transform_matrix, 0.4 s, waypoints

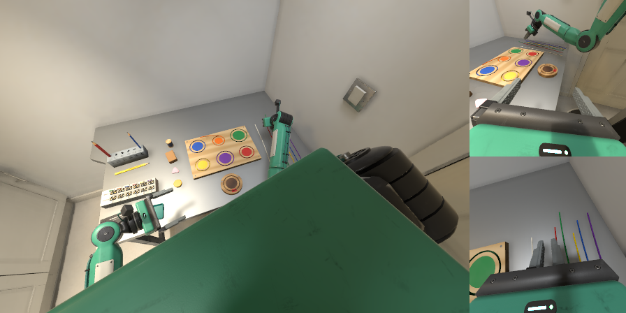R 606 -567 866, 68 -21 -71, -29 -96 0, 15. L 380 63 943, 5 -95 -32, -99 -1 -12, 110. Base. Camera 113 -37 1544, 47 -29 -84, -52 -85 0
right matrix: 0.675 -0.295 0.676 0.606 -0.207 -0.956 -0.209 -0.567 0.708 0.001 -0.706 0.866; gripper: 0.015
left matrix: -0.114 -0.992 0.046 0.380 -0.323 -0.006 -0.946 0.063 0.939 -0.122 -0.320 0.943; gripper: 0.110
base: 0.000 0.000 0.000

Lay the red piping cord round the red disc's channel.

right matrix: 0.662 -0.352 0.661 0.601 -0.248 -0.936 -0.250 -0.581 0.707 0.001 -0.707 0.866
left matrix: -0.115 -0.992 0.046 0.380 -0.323 -0.006 -0.946 0.063 0.939 -0.123 -0.320 0.943
